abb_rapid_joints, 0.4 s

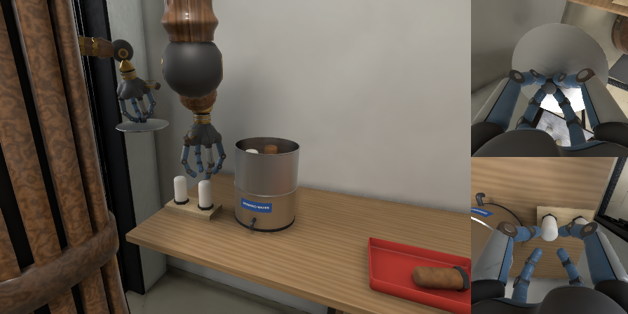R joints 13 1 -47 85 1 -86 -20, 463 15 169, 0 0 -100, 58 81 0, 55, tips 0 -37 179, 37 0 179, 0 37 179, -37 0 179. L joints 92 50 -119 111 26 -72 102, 552 407 321, 31 11 -95, -37 -90 -23, 27, tips 0 24 176, 23 0 176, 0 -23 176, -23 0 176. Torso joints 772. Camera -272 -526 518, 83 46 -31, 49 -87 0
T_ROB_R: MoveAbsJ [12.5,1.4,-47.4,84.9,1.2,-85.7,-19.6], vmax, fine, tool0;
T_ROB_R: g_MoveTo 54.7;
T_ROB_R: Set_thumb [0.0,-37.2,178.8];
T_ROB_R: Set_index [37.1,-0.3,178.6];
T_ROB_R: Set_middle [-0.2,37.1,178.9];
T_ROB_R: Set_ring [-37.2,0.0,178.7];
T_ROB_L: MoveAbsJ [92.2,49.6,-118.9,111.2,26.2,-72.3,101.9], vmax, fine, tool0;
T_ROB_L: g_MoveTo 26.9;
T_ROB_L: Set_thumb [0.0,23.7,176.2];
T_ROB_L: Set_index [22.9,-0.4,176.1];
T_ROB_L: Set_middle [-0.4,-22.9,176.1];
T_ROB_L: Set_ring [-23.5,-0.4,176.3];
Set_torso [772.5];

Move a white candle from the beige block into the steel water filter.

T_ROB_R: MoveAbsJ [11.4,2.7,-47.6,78.3,2.2,-79.9,-18.5], vmax, fine, tool0;
T_ROB_R: g_MoveTo 45.8;
T_ROB_R: Set_thumb [0.0,-36.2,178.5];
T_ROB_R: Set_index [36.1,-0.3,179.0];
T_ROB_R: Set_middle [-0.2,35.4,178.8];
T_ROB_R: Set_ring [-36.1,0.0,179.1];
T_ROB_L: MoveAbsJ [92.3,49.7,-118.9,111.3,26.2,-72.4,101.9], vmax, fine, tool0;
T_ROB_L: g_MoveTo 12.4;
T_ROB_L: Set_thumb [0.0,1.6,163.1];
T_ROB_L: Set_index [-13.1,-4.5,150.2];
T_ROB_L: Set_middle [2.5,12.1,152.1];
T_ROB_L: Set_ring [14.5,-2.3,147.4];
